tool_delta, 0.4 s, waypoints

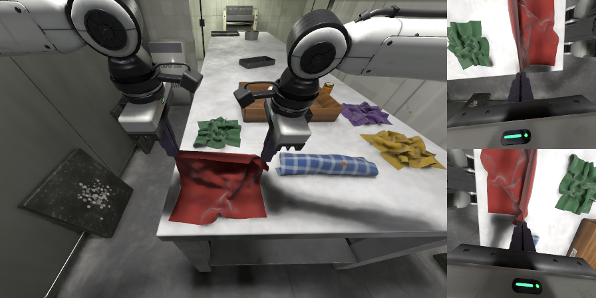R 115 296 270, 0 99 17, 0 -17 99, 2. L -129 271 268, -1 99 17, 1 17 -99, 2. Base. Head 0 45. Camera 428, 0 71 71, 100 0 0

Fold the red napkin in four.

R500524529500500499498 L500476529500500500498 B500500500 E499500
